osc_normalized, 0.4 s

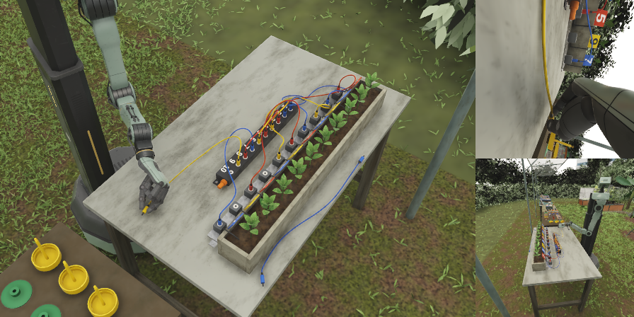R -98 -571 834, -75 -43 -50, 48 -88 3, 0, tips 20 43 148, 22 71 149, 8 54 78, -14 50 69. Base. Camera -380 -1541 2270, 36 52 -77, 83 -56 0

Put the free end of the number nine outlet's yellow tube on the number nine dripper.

[0.000, 0.000, 0.079, 0.000, 0.000, 0.000, 1.00, -0.002, 0.007, -0.004, 0.000, 0.000, 0.000, 0.000, -0.003, 0.013, 0.000, 0.001, 0.013, 0.000, 0.000, 0.000]
